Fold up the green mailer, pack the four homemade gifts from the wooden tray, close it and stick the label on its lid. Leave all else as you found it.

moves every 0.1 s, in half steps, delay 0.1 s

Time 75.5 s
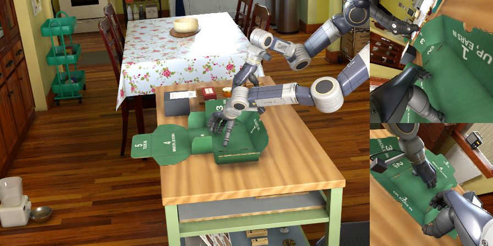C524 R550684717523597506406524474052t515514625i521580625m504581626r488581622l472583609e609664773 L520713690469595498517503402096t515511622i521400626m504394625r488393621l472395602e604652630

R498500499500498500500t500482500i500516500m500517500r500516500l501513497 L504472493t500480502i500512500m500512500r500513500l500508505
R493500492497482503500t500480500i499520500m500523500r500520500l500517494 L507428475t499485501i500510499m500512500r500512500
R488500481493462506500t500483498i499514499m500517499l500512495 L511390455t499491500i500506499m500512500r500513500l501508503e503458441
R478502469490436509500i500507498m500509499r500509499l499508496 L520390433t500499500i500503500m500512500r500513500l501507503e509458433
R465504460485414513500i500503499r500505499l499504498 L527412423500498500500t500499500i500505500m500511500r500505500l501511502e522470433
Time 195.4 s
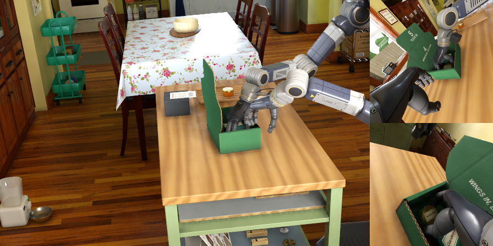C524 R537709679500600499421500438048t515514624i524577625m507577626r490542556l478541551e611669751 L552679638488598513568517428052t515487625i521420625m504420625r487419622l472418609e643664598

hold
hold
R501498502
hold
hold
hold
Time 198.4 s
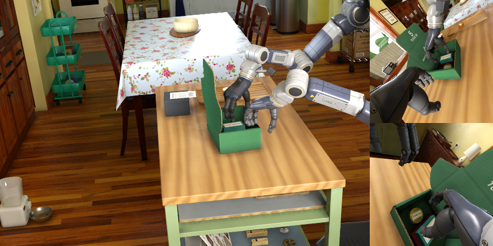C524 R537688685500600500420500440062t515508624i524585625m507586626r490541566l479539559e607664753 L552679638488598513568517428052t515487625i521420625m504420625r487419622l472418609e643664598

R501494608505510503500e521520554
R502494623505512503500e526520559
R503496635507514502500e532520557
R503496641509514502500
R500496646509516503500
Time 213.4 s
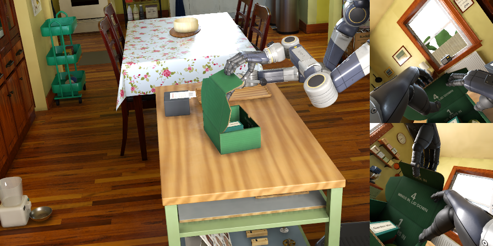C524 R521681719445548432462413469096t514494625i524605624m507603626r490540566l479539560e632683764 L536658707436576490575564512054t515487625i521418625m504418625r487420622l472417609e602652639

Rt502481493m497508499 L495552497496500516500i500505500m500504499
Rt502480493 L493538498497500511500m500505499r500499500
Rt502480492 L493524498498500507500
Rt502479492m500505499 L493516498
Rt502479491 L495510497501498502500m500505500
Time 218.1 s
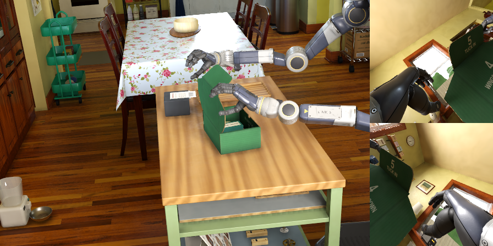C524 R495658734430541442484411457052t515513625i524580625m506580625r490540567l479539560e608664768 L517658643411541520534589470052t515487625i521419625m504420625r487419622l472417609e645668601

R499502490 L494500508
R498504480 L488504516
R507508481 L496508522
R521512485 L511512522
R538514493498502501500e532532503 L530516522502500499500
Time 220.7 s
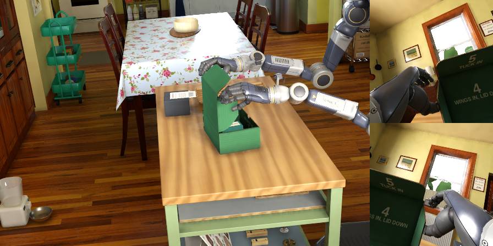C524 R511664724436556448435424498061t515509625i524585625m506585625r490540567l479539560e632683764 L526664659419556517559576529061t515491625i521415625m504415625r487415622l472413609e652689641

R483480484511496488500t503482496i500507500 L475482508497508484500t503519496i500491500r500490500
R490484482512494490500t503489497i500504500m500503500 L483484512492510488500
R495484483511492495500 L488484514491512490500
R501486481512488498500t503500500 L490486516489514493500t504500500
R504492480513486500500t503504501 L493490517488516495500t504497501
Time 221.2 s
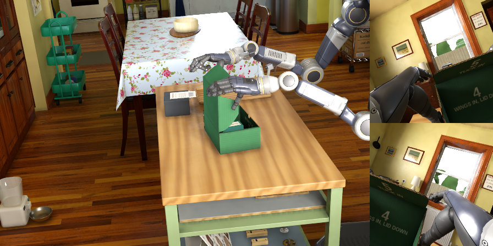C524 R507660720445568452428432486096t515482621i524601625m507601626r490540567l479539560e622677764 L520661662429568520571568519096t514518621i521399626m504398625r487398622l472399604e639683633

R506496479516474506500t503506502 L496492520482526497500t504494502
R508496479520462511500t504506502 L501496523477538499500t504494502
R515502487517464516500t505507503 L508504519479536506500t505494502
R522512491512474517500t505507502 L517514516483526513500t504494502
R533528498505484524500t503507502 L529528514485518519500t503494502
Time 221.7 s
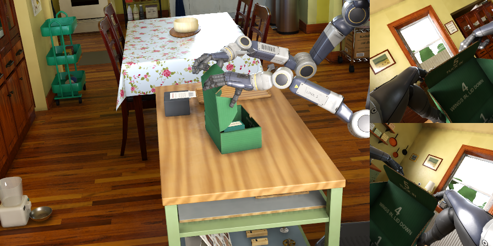C524 R508660714453572450441431458096t516487623i524602626m507601626r490540567l479539560e616672768 L519660667436572525572568488096t517513622i521399626m504398625r487398622l472399604e634677621

R540540502500488529500t501506501 L538538516489512524500t501493502
R543544506498492528500t500504501 L540544515489508524500
R542544506499496525500t500503501 L540544515490504522500t500496501
R542546508501498525500t500503501 L542548514490502522500
R544550508501498523500i500497501 L544554514489502520500
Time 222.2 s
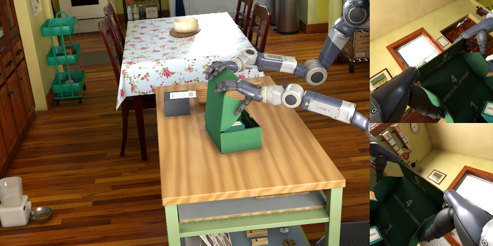C524 R518669715442560446464421451094t516494625i524604625m507601626r490540567l479539560e628680766 L528668670424560524554579471093t516505625i521396625m504398625r487398622l472399604e648681619

R535546506501498516500i500494502 L533548511491502513500i501507502
R521540502502500508500t501501500i500491503 L519542509493502506500i501510503
R508530498503500503500i500488503 L506532507i501512504
R504514499i500491502 L503514503498500499500i501509502
Lt501498500
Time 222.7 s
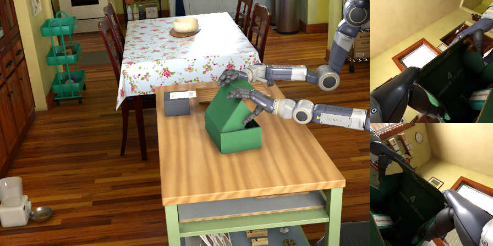C524 R526678717434551445476416451092t515495625i523601626m507601626r490540567l479539560e639686763 L536678673417551522543584466092t516506625i521398625m504398625r487398622l472399604e658683618

hold
Rt502501500 L502500501i500501501
R502500499i501501500 Li500499501
R502500499498500501500 L502500499t500497502i500499500m500503500r500502500l500499500
R500500508488502495500i500502500 L507490488t500498501i499498500m500511500r500510500l500505503
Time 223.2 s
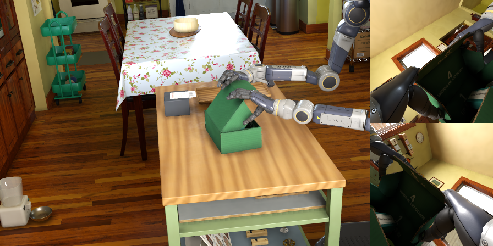C524 R526678717434552446476417450090t515494624i524597626m507601626r490540567l479539560e639686763 L536678673417552522543583466092t515506624i522400626m504398625r487398622l472399604e658683618

R499498517480504489500i500503500 L513478473t500494501i499500500m501500500r500505500l500504502
R499498517478506490500 L519462471502498499500t500490501i500501500m500498500
R501502516481506491500 L521450479503496497500t500487501i500504501m500497500
R502502512488504493500i499499500 L524430489511490482500t500491500e510526555
R502502508493502496500 L524430495517484474500t500506498i500503499m500504500r500504499l499503501e498532576
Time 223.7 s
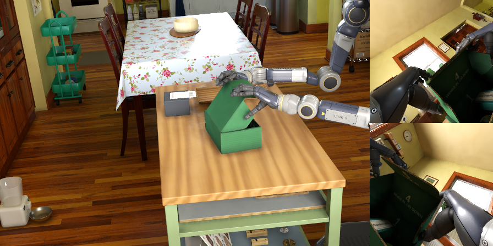C524 R526678720436548440468412464092t516496624i524603625m507601626r490540567l479539560e641687762 L539670668418553521545583467079t515496627i521402626m504401626r487403622l473405607e662682616

L516462497511488482500t500506499i500507499m500504500
Lt500503499m500504500r500504500
Lt500499499i500501499m500505500r500502500
L503500497i500500499
L504496499502500499500t500499500i500501500m500501500
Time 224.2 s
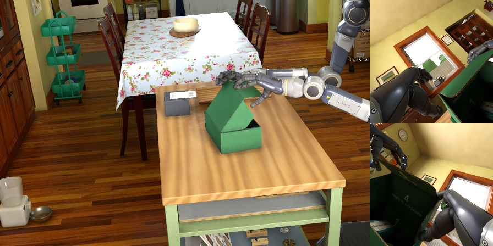C524 R526679721436547439466412468091t516496625i523602625m507601626r490540567l479539560e641687762 L542662667424561520558579478074t515497625i521410626m504407626r487408622l473411609e661686626

R501500496 L504490499503496497500i500501500m500501500
R500502494i501499500 L508480498507492489500
R501506496 L518462497515480473500e459498508
R501512498 L523454506517470466500e428488497
R499518498 L518470526510464472500
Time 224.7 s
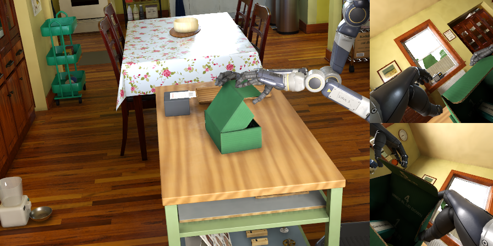C524 R526679720436547439466412468091t516496624i524601625m507601626r490540567l479539560e641687761 L544657666429568518567573487072t515496625i521410625m504409626r487409621l473412609e657687628

R499522498 L510492553502464479500
R500518500 L498502584493466483500
R500514500 L492504605489468485500
R500512500t501500500 L492506611490472486500e379442570
Ri499497501 L491510609490480488500e406446576
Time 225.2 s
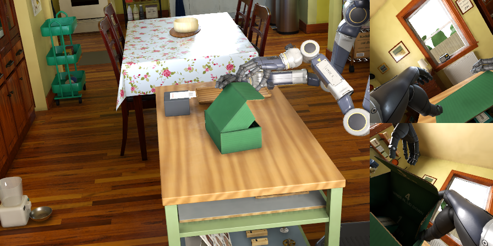C524 R526682720436547439467412467090t516497625i524603625m507601626r490540567l479539560e641687761 L546655682442581498580558513072t515496625i521410625m504409626r487409621l473412609e629679635

L493514588493490492500e442462565
Ri499496501 L496516562
L498516536501500498500
L499514519
L498508509
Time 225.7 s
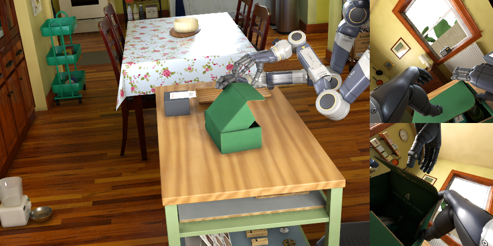C524 R526682720436547439466412467088t516499625i524601625m507601626r490540567l479539560e641687761 L545658703448585488582553518072t515496625i521410625m504409626r487409621l473412609e615670650

Ri499498501 L499504504
hold
hold
hold
hold
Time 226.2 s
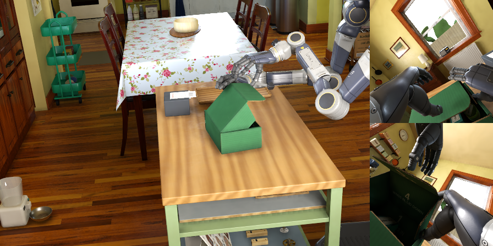C524 R526682720436547439466412467087t516499625i523601626m507601626r490540567l479539560e641687761 L544660705448585489583553518072t515496625i521410625m504409626r487409621l473412609e615670651

hold
Rt500497500 L499502496
Ri500498501
hold
Ri501498500
hold
Ri501500500
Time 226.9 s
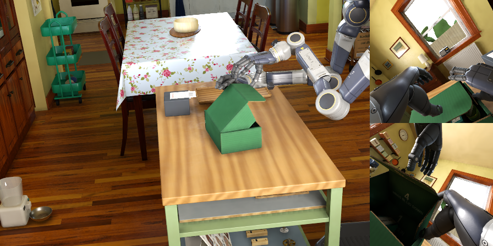C524 R526682721436547439466412467086t516500626i523600626m507601626r490540567l479539560e641687761 L544660705448585489583553518072t515496625i521410625m504409626r487409621l473412609e615670650

Ri501503499
Ri501505498 L506512500
Ri500505498 L511534503499500502500
Ri500505497 L514546504499500504500
Rt499496499i500506497 L511544503498500507500
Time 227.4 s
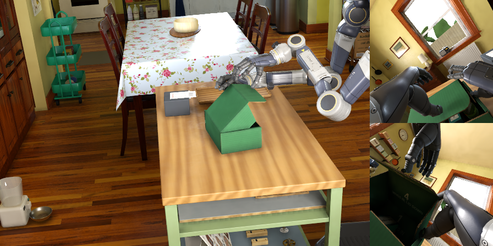C524 R526682721436547439466412467085t516500626i524598627m507601626r490540567l479539560e641687761 L545664705447584488582554518072t515496625i521410625m504409626r487409621l473412609e617672650

Ri501507496 L502542499498500507500t500501499
Ri501508496 L491542497
Ri501504498 L481536493t500502499
Ri500499501 L474528491e499498490
Ri499496502 L470520490502500499500t500502500e491492492
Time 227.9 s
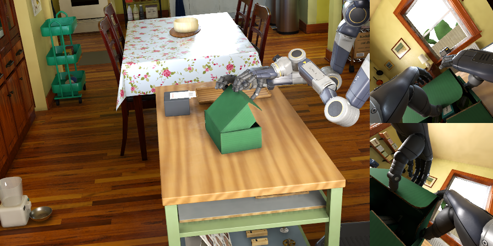C524 R526683720436547439466412467088t516501625i524606623m507601626r490540567l479539560e641687761 L544675705444582488580557517071t515496624i521410625m504409626r487409621l473412609e623676648

Rt500496499i499496502 L468512491503500495500
L468508491502500491500
Rt501495499 L470506492502500491500t500499501
Ri500498500 L477504494502500493500
L488502495501500496500t501496501
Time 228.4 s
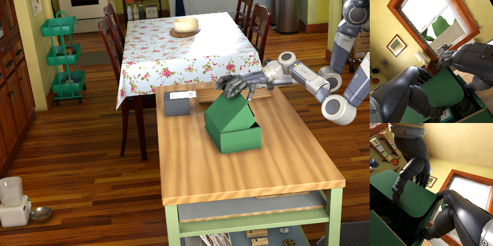C524 R526683720436547439466412467086t515501625i524603625m507601626r490540567l479539560e641687761 L536679703449585489583552518076t515500624i521410625m504409626r487409621l473411609e619674647

L497500497
Lt501494501
Lt500494501
Ri500501500 Lt500493500
L499500498
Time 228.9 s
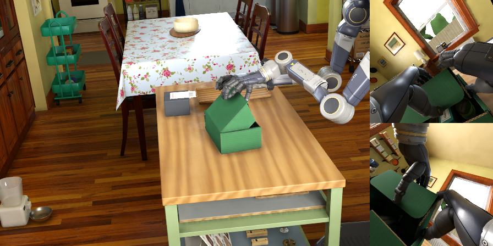C524 R526683720436547439466412467085t516501625i523601625m507601626r490540567l479539560e641687761 L534679703451587489585550519075t515499625i521410625m504409626r487409621l473411609e618673648

L499500498501500498500t501494500
Rt502495500 L494502495506500484500t501494500
Ri501499501 L492504494508500470500
Ri501498501 L493508496508500464500t500494500
L494512495507500462500
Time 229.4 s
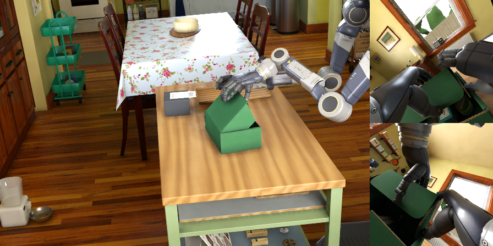C524 R526683720436547439466412467086t516501626i524603625m507601626r490540567l479539560e641687761 L534680703462592492590539520072t515497624i521410625m504409626r487409621l473411609e616671649

Rt501495499 L498516499507500469500
L499518498506500477500
Ri500498500 L506522498t500496501
Ri499500500 L508524500m500503500
L508522500500500500500t500497501i500503501
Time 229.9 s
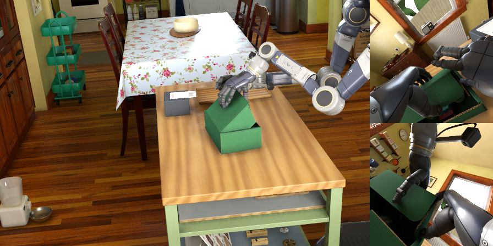C524 R526683720436547439466412467084t516502626i524600626m507601626r490540567l479539560e641687761 L534684703485599497596515521073t515496624i521408625m504407625r487409621l473411609e612667652

Rt502494499 Lm500504500
L504514499499500498500
Lt500495500i500504500m500505500
Lm500505501
Li500504500
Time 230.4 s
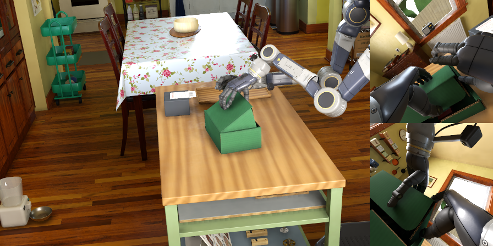C524 R526683720436547439466412467085t516502626i523601626m507601626r490540567l479539560e641687761 L534685703483598497596517521075t515498625i521408625m504408625r487409621l473411609e613668651

L504512499499500498500i500504501m500505501
L510520499499500504500t500494500i500505501m500506501
L519526501498500509500
L529522498t500494500
R500500500t502495499 L536514493e517516487
R500490506 L543512491500500494500i500506500m500509500e515514487
